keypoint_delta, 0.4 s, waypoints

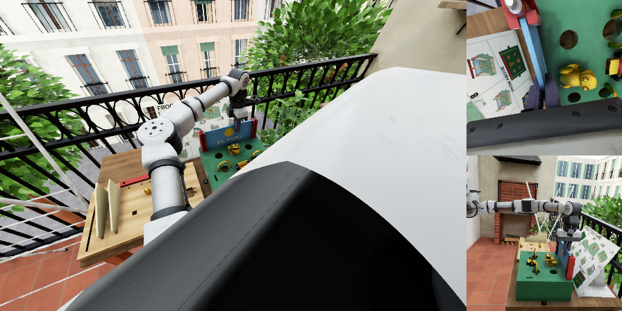R 17 451 599, -1 100 0, 39 0 -92, 5. Base. Camera 638, 0 73 68, 100 0 0

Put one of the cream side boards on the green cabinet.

R499502500491500526513500474 B500500500
